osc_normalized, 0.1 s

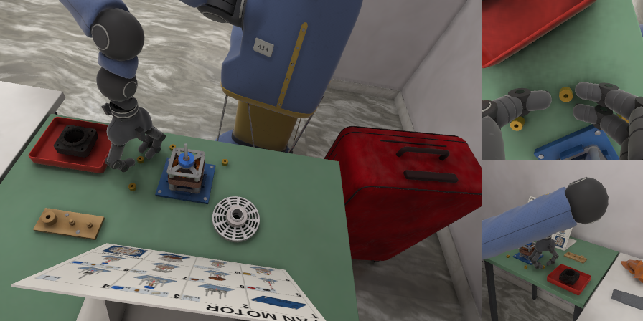R 606 -268 15, 0 1 -100, -93 37 0, 28, tips 0 -26 159, 15 24 160, -15 25 160. Base. Camera 1002 61 688, -60 -7 -80, -29 95 13

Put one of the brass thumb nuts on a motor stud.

[0.001, 0.000, -0.025, 0.000, 0.000, 0.000, 0.76, 0.000, 0.000, 0.000, 0.000, 0.000, 0.000, 0.000, -0.009, -0.004, 0.000, 0.000, 0.000]
